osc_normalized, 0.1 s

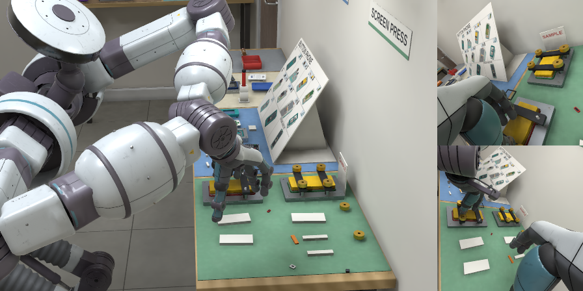R 610 -348 165, -1 0 -100, 66 75 0, 119, tips 21 -14 152, 33 130 154, 9 130 154. L 583 -63 63, 2 5 -100, -55 -83 -5, 26, tips 12 -37 152, 34 -83 154, 9 -83 155. Camera 593 -1418 838, -2 89 -45, 100 1 -2

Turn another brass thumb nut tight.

[0.000, -0.001, 0.000, 0.000, 0.000, 0.000, -1.00, 0.000, 0.000, 0.000, 0.000, 0.000, 0.000, 0.000, 0.000, 0.000, 0.002, -0.032, 0.000, 0.000, 0.000, 0.000, 0.55, 0.015, 0.002, 0.003, 0.000, 0.000, 0.000, 0.000, 0.000, 0.000]
